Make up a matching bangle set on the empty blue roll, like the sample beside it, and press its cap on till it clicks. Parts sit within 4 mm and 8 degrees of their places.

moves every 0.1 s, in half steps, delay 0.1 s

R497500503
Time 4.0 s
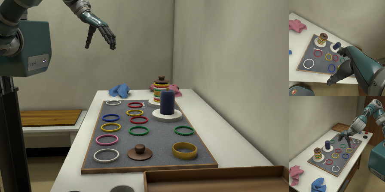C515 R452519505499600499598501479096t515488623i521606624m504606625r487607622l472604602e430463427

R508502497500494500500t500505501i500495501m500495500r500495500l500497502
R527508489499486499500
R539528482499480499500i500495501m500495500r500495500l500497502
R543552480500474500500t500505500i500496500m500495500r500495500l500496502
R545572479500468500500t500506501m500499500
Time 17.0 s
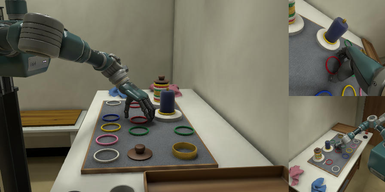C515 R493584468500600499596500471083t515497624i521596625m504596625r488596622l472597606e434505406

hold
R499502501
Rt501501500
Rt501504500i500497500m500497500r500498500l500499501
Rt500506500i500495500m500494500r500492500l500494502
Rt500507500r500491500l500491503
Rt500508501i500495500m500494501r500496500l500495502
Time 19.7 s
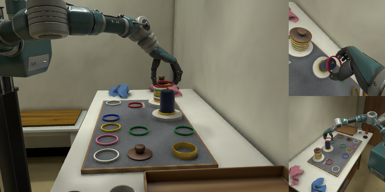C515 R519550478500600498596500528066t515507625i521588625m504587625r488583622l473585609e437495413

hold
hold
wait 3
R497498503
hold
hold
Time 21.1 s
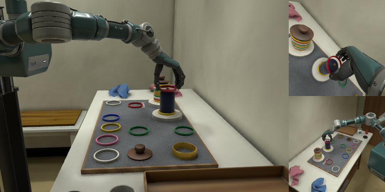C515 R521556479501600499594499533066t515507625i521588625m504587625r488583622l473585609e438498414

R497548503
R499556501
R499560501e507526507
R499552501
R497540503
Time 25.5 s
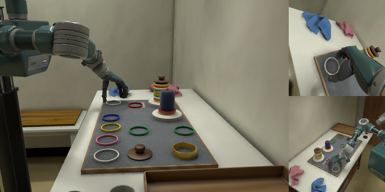C515 R460581524501600499572500569083t515498625i521596625m504596626r488597622l472596606e446510427

R497516503
hold
hold
Rt500505500i500495500m500495500r500495500l500492503
Rt500511500m500490500r500490500
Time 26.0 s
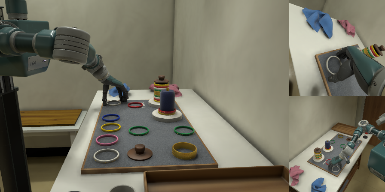C515 R461584524502600499572500569083t515497624i521596625m504596625r488597622l472596606e446513427

Ri500495500m500495500
Rt500506500i500495500m500495500r500496500
Rt500506500i500495500m500497500r500498500
Rt500503500i500499500m500499500
Rt501509500i500498500m500497500
Rt501514500i500495500m500496500r500496500l500496500
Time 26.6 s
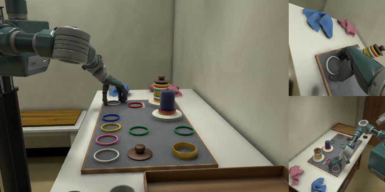C515 R460584524501600499572500569070t515503624i521588625m504588625r488587622l472589609e446513427

R500490500t501515500l500499500e501482499
R504464498500500500500t501514500i500493500m500496500r500496500l500496500
R521444487500502500500i500492500m500495499r500497500l500497500
R544442467500510500500t500511500
R563448452500514500500
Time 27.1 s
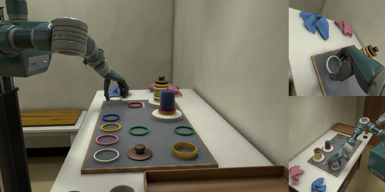C515 R464577522501600499573500568066t515506624i521588625m504587625r488582622l472583609e445506426

R572454447500516500500t500510500m501496500
R575458446500516500500i500494500
R575458446499516499500t500509500e482472475
R572458447499514499500m500496500e482470478
R572458447499514499500i499494500e485476484
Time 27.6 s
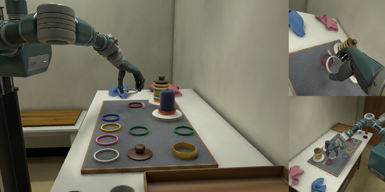C515 R483565507501600498582500557066t515506624i522587625m504587625r488581622l472583609e440498417

R573460445499516499500e487482485
R575458446500516500500e491484492
R573458448500516500500
R572458447499516499500
R572464447499516499500
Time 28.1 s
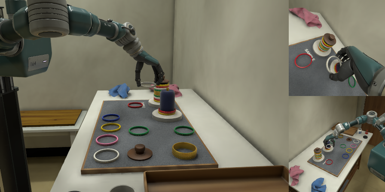C515 R503554492501600498589500545066t515506624i521587625m504587625r488581622l472583609e437493413

R572474447500516500500
R562490454500514500500
R548502466499510499500e509506511
R529508481499506499500
R512504492
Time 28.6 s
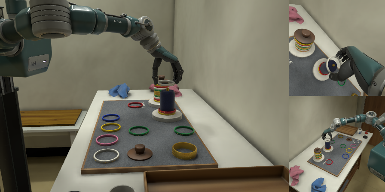C515 R520550480500600498594500534066t515506624i521587625m504587625r488581622l472583609e437493414

hold
hold
hold
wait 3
R497516503
R497532503
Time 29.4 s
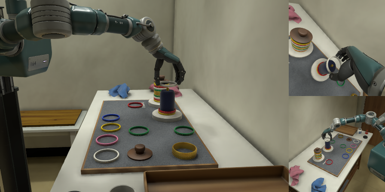C515 R521551479501600498594500533066t515506624i521587625m504587625r488581622l472583609e438494415

R497538500
R499534501
R497538503
R497546503
R497556503e507522507
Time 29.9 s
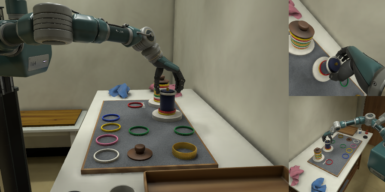C515 R521560479501600498594500533066t515506624i521587625m504587625r488581622l472583609e439499414

R499558501
R499552501
R497542503
R497522503
hold
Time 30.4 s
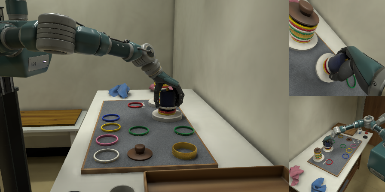C515 R521574479501600498594500533066t515506624i521587625m504587625r488581622l472583609e440505415

hold
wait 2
R499500501t500505500i500497500m500498500
Rt499500500i500499500m500499500
Rt500499500i500501500m500501500r500501500l500501500
R499492501t500499500i500502500m500502500r500502500l500502500
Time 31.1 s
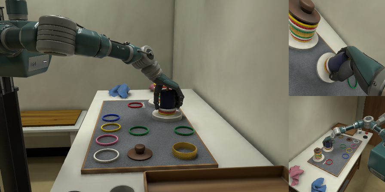C515 R521575479501600498594500533067t515505624i521588625m504587626r488581622l472583609e440506415

R500466503t500498500i500503500m500503500r500503500l500503500
R499436504t500497500i500503500m500503500r500504500l501501500
R497412503t500493500i500507500m500507500r500512500l500511497e494458497
R497400503r500513500l500511497e493448502
R499394501t501497500i500504500
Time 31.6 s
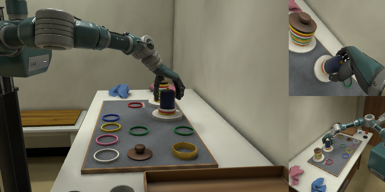C515 R521563479501600498594500533076t514501624i521592625m504591626r488587622l473587609e439500414

R494402497
R478438474500504500500
R459486451500508500500
R448530435500512500500e457504441
R447552434500512500500e457516441
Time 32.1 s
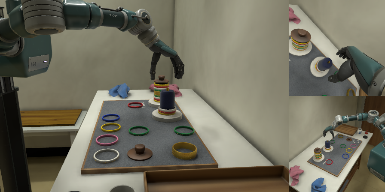C515 R516545474501600498595500530083t515498624i521596625m504595626r488597622l472597606e433491409

R447562437499510501500e457526444
R448566435499510501500e454528446
R448566435500512500500e450530448
R448562435500512500500e447530451
R447564437499510501500e448528457
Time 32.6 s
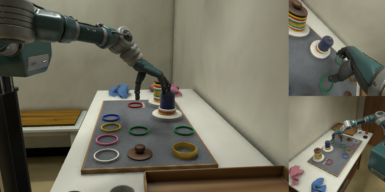C515 R503561456501600498598500520083t515498624i521596625m504595626r488597622l472596606e420497394

R453564442499510501500
R468558462
R484548482
R494528497
hold
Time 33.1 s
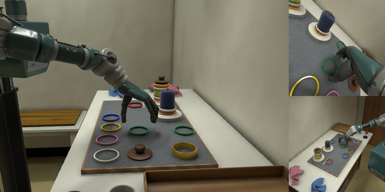C515 R493576443500600498599500513083t515498624i521596625m504595626r488597622l472596606e410504386

hold
hold
hold
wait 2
R500516503500502500500
R502532504
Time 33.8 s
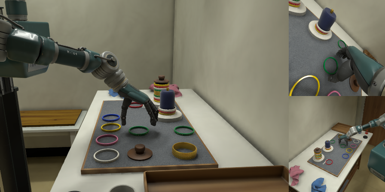C515 R493578443500600498599500513083t515498624i521596625m504595626r488597622l472596606e411505386

R500536503
R500526503
R497514503
hold
hold
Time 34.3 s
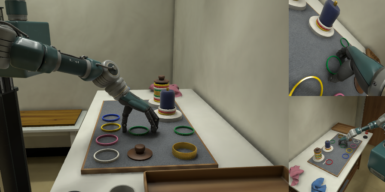C515 R493584443500600498599500513083t515498624i521596625m504596625r488597622l472596606e412509386

hold
R499502501t500506500i500494500m500495500r500495500l500496502
Ri500490500r500490500
Rt500506500i500495500
Rt500506500i500495500m500495500r500496500l500496501
R499502501500500500500t500506500m500495500r500498500
Rm500495500l500497501
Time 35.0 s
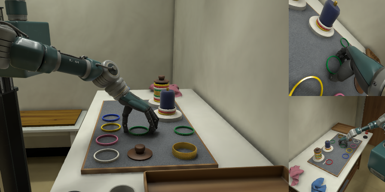C515 R493584443500600498599500513072t515503624i521589625m504592625r488587622l472592608e412509386

Rm501500500r500496500l500496501
Rt500509500i500496500m500501500
Rt500513500i500493500m500499500
hold
R500488503t501513500i500491500m500497500r500498500l500498499
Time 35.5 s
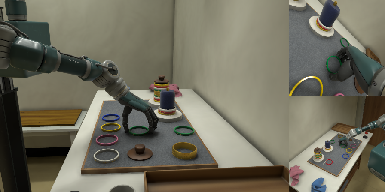C515 R493584443500600498599500513067t515506624i521588625m504588625r488584622l472586610e412509386

R500462506m500497500e496474499
R509434517500498500500t501511500i499492500
R520418532500494500500t501510500i499493500
R530414544500492500500t501509500m500498500
R536416550500492500500
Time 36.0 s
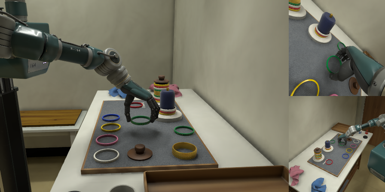C515 R495573446500600498599500514065t515507624i521588625m504587625r488582622l472584609e413502388

R537420554500492500500t501508500i500494500m500499500
R537422554500492500500i500493500e538464535
R540432559501490499500e543468542
R548450569500488497500e551478553
R555476576499488499500e556492563
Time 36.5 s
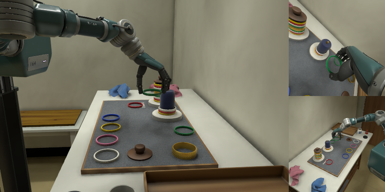C515 R506552460500600498597500522066t515507624i521588625m504587625r488582622l472584609e423493397

R558494579500488500500e559504569
R549506570500490500500
R536506553501492499500
R520504532501494499500
R506502514
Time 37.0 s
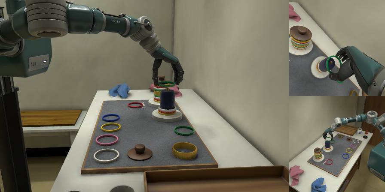C515 R520550478500600498595500532066t515507624i521588625m504587625r488582622l472584609e437493413

hold
R499500501
hold
hold
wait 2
R497518500
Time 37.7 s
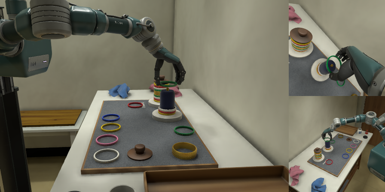C515 R521551479501600499594500533066t515507624i521588625m504587625r488582622l472584609e438494414

R497536500
R497544500
R497540503
R497552503e506522503
R499562504e507522507
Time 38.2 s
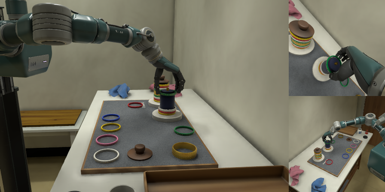C515 R521560479501600499594500533066t515507624i521588625m504587625r488582622l472584609e438498414

R499562501e509526508
R499550501e506528505
R497528503e504518504
Re503508503
R497498503499500499500
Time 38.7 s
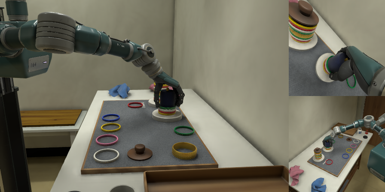C515 R521573479501600499594500533066t515507624i521588625m504587625r488582622l472584609e439504415

hold
hold
R499500501t500506500i499494500m501499500
R500502503t500502500i500498500m500499500
R500500503t500499500i500501500m500501500r500501500
R497492503t500499500i500502500m500502500r500502500l500502500
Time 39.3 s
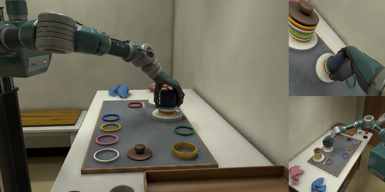C515 R521573479501600498594500533067t515506624i521588625m504587625r488582622l472584609e440504415

R497466503t500498500i500502500m500503500r500503500l500503500
R499440501t500498500i500502500m500503500r500503500l500504500
R499416501t500494500i500505500m500506500r500507500l500506500
R497410494t500493500i500506500m500506500r500512500l501508498
R500430465500506500500e484468482
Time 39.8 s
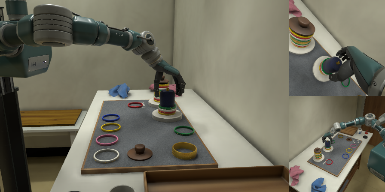C515 R521559479501600498594499533076t515502624i521593625m504593625r488588622l472591609e438499414

R505466430500512500500l500505498e475482468
R505500409500514500500
R506520402500516500500
R506526402500516500500
R507526405500516500500e476518467
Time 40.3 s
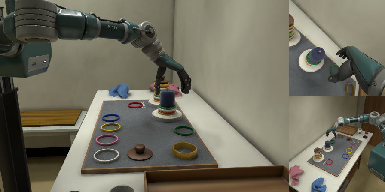C515 R522555458501600498598499522084t515497624i521596625m504596625r488596622l472597606e432496406

R507526405499516501500e479516472
R505526404499516501500e478516474
R505526404499516499500e479520475
R505526404499516499500e479518478
R505526404500516500500e484520482
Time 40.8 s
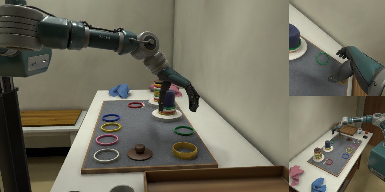C515 R525563432501600498600500508084t515497624i521596625m504596625r488596622l472597606e425501397

R507526405500516500500e490520488
R505528406499516499500
R504530416499514499500
R502532445
R499536475499504501500
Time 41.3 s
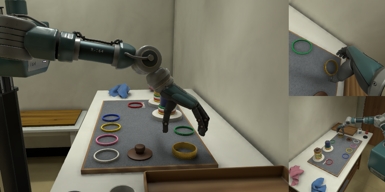C515 R527570407500600498600499494084t515497624i521596625m504596625r488596622l472597606e422506394

R498524496
hold
R497498503
hold
hold
hold
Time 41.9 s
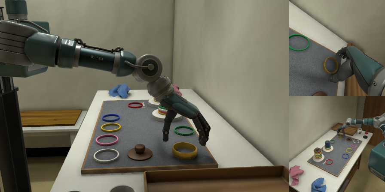C515 R527575405500600498600500493084t515497624i521596625m504596625r488596622l472597606e422509394

hold
R502512504
R504524504
R502528504
R500522503
R497520503
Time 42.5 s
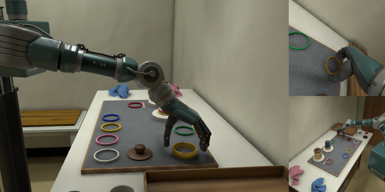C515 R527580405500600498600500493084t515497624i521596625m504596625r488596622l472597606e423511395

R497518503
R497510503
hold
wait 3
Rt500504500i500497500m500497500r500498500
Rt500509500i500491500m500492500r500493500l500496502
